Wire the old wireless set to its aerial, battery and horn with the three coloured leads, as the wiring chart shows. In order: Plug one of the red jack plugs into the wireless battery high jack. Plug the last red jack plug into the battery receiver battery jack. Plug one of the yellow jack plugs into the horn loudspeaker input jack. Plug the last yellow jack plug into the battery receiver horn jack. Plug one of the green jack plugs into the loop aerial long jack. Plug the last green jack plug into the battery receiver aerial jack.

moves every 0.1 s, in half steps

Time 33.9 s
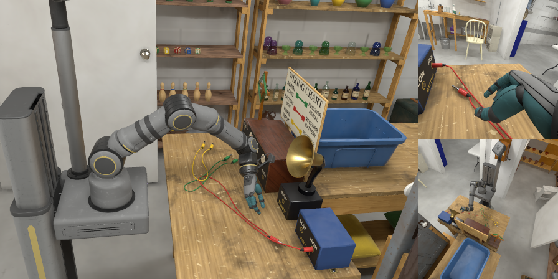C529 R551695489549583472451500413014t512521605i513558606m505536562e482615495

R518520414500528500500
R512514445502518499500
R505508472
R502504488500504500500
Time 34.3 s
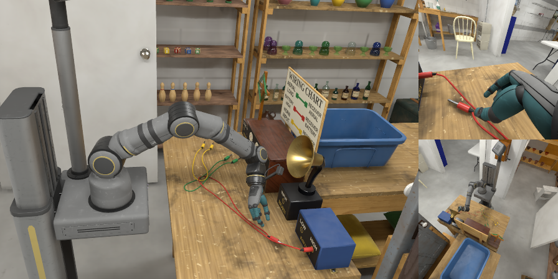C529 R554698477545583466440500420014t512521605i513558606m505536562e485619492

R500500496
hold
hold
hold
R504504498499494498500
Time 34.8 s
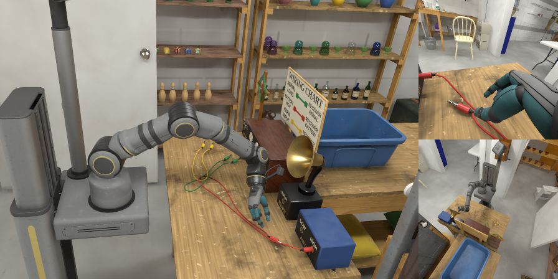C529 R554698476545583466439500421014t512521605i513558606m505536562e485620492

R511510495498488496500
R521520489498478494500
R533524482497472493500
R544524471498470494500
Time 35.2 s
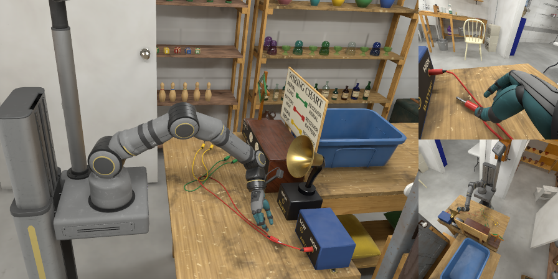C529 R558702475551581470450500414014t512521605i513558606m505536562e485620491

R549520466498474496500
R545518468499480498500
R537520474499486498500
R523522484
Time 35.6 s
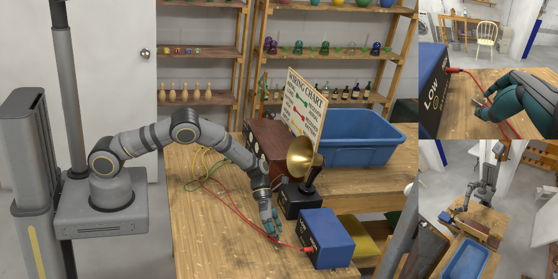C529 R565705470555580476460500409014t512521605i513558606m505536562e487623489

R510526492
R498524496500502500500
R490522498500508500500
R484516503500518500500
